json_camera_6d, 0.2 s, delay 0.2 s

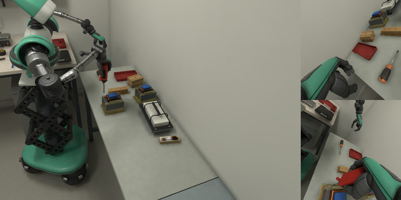R -302 -173 1451, -2 82 58, 0 -58 82, 36, tips 15 20 124, 21 71 125, 3 71 125, -13 71 120, -27 68 109. L -414 -419 1879, -8 80 60, -100 -9 -2, 30, tips 15 -24 124, 24 -69 125, 6 -69 125, -10 -41 66, -21 -39 60. Base. Camera 1005, 8 -80 -59
{"right": {"position": [-0.302, -0.173, 1.451], "rotation": [-1.000, -0.013, -0.015, -0.004, -0.579, 0.815], "gripper": 0.036, "thumb": [0.015, 0.020, 0.124], "index": [0.021, 0.071, 0.125], "middle": [0.003, 0.071, 0.125], "ring": [-0.013, 0.071, 0.120], "little": [-0.027, 0.068, 0.109]}, "left": {"position": [-0.414, -0.419, 1.879], "rotation": [-0.033, 0.595, -0.803, -0.996, -0.087, -0.023], "gripper": 0.030, "thumb": [0.015, -0.024, 0.124], "index": [0.024, -0.069, 0.125], "middle": [0.006, -0.069, 0.125], "ring": [-0.010, -0.041, 0.066], "little": [-0.021, -0.039, 0.060]}, "base": [0.000, 0.000, 0.000]}

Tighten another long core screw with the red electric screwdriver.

{"right": {"position": [-0.304, -0.159, 1.446], "rotation": [-1.000, -0.006, -0.019, -0.012, -0.585, 0.811], "gripper": 0.021, "thumb": [0.014, 0.056, 0.111], "index": [0.021, 0.052, 0.119], "middle": [0.004, 0.061, 0.122], "ring": [-0.012, 0.064, 0.118], "little": [-0.027, 0.068, 0.109]}, "left": {"position": [-0.414, -0.419, 1.879], "rotation": [-0.033, 0.596, -0.803, -0.996, -0.087, -0.023], "gripper": 0.030, "thumb": [0.015, -0.025, 0.124], "index": [0.024, -0.069, 0.125], "middle": [0.006, -0.069, 0.125], "ring": [-0.010, -0.041, 0.066], "little": [-0.021, -0.039, 0.060]}, "base": [0.000, 0.000, 0.000]}
